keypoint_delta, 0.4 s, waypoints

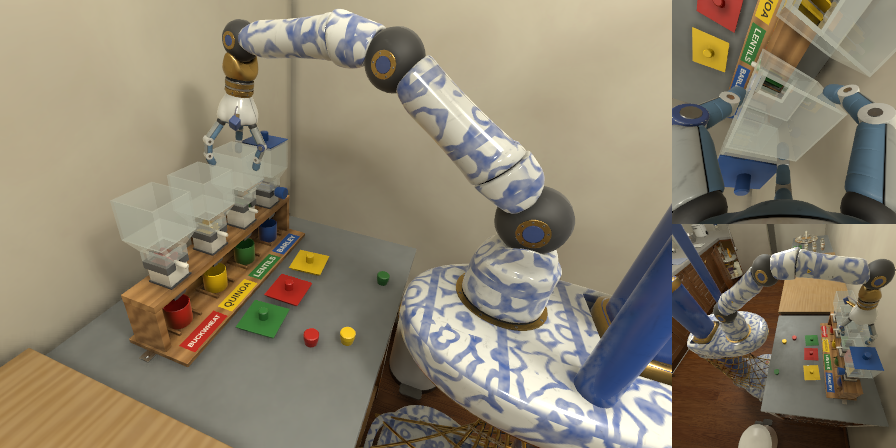R -217 296 779, -13 99 5, -93 -14 35, 95, tips 0 -54 147, 50 27 146, -49 27 146. Base. Camera 609, 4 51 86, 100 -7 0

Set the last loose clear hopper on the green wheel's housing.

R500509499487499506515503495t500530494i453480486m546479486 B500500500
